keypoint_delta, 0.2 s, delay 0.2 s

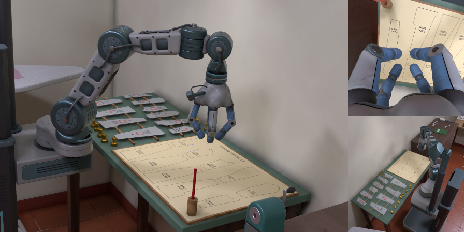R 143 573 1382, -1 100 0, 4 0 100, 30, tips 0 -24 158, 24 0 157, 0 25 157, -24 0 157. Base. Camera 770, 2 35 93, 100 -7 0

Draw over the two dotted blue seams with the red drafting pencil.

R460518384493500505511500494t500500500i500500500m500500500r500500500 B500500500
